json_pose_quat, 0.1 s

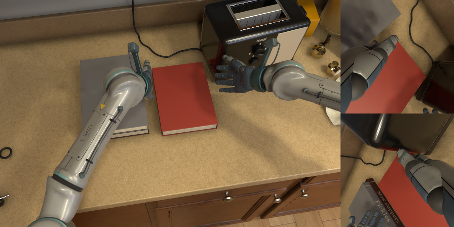R 625 94 170, 19 98 -11, 57 -20 -79, 26, tips 55 104 74, 27 140 92, 4 149 97, -17 141 93, -40 120 81. L 630 196 163, 36 -87 -34, -46 -48 74, 26, tips 56 -104 75, 26 -140 92, 4 -150 97, -18 -141 93, -40 -120 81. Camera 103 234 888, 48 -3 -87, -7 -100 0
{"right": {"position": [0.625, 0.094, 0.170], "rotation": [0.609, -0.726, -0.168, -0.271], "gripper": 0.026, "thumb": [0.055, 0.104, 0.074], "index": [0.027, 0.140, 0.092], "middle": [0.004, 0.149, 0.097], "ring": [-0.017, 0.141, 0.093], "little": [-0.040, 0.120, 0.081]}, "left": {"position": [0.630, 0.196, 0.163], "rotation": [0.497, 0.812, -0.110, 0.286], "gripper": 0.026, "thumb": [0.056, -0.104, 0.075], "index": [0.026, -0.140, 0.092], "middle": [0.004, -0.150, 0.097], "ring": [-0.018, -0.141, 0.093], "little": [-0.040, -0.120, 0.081]}}

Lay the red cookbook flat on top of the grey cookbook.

{"right": {"position": [0.624, 0.094, 0.151], "thumb": [0.056, 0.104, 0.074], "index": [0.026, 0.140, 0.092], "middle": [0.005, 0.149, 0.097], "ring": [-0.018, 0.141, 0.093], "little": [-0.039, 0.120, 0.081]}, "left": {"position": [0.629, 0.196, 0.143], "middle": [0.005, -0.149, 0.097], "little": [-0.039, -0.120, 0.081]}}
